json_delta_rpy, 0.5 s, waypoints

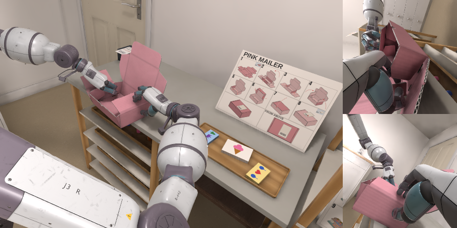R 688 -95 78, 7 72 -69, 8 69 72, 39, tips 21 29 154, 29 87 154, 6 89 155. L 722 124 36, 70 -11 -70, 9 99 -7, 3, tips 24 -40 133, 27 -72 136, 9 -55 80. Base. Camera 135 -665 641, 64 47 -60, 64 -76 9

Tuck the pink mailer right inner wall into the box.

{"right": {"position": {"x": 0.1, "y": -0.6, "z": -2.7}, "rotation": {"roll": -0.4, "pitch": 0.3, "yaw": 0.2}, "grip": 0.31, "thumb": {"thumb_x": -0.2, "thumb_y": 0.1, "thumb_z": 0.0}, "index": {"index_x": -0.1, "index_y": -0.1, "index_z": 0.0}, "middle": {"middle_x": -0.1, "middle_y": -4.4, "middle_z": -0.2}}, "left": {"position": {"x": 0.9, "y": 0.5, "z": -1.1}, "rotation": {"roll": 0.0, "pitch": 0.1, "yaw": 0.0}, "grip": 0.13, "thumb": {"thumb_x": 0.3, "thumb_y": 8.4, "thumb_z": 0.0}, "index": {"index_x": -1.0, "index_y": -10.6, "index_z": -0.6}, "middle": {"middle_x": 0.0, "middle_y": 1.2, "middle_z": 16.9}}, "base": {"forward": 0.0, "left": -0.1, "turn_left": 0.0}}
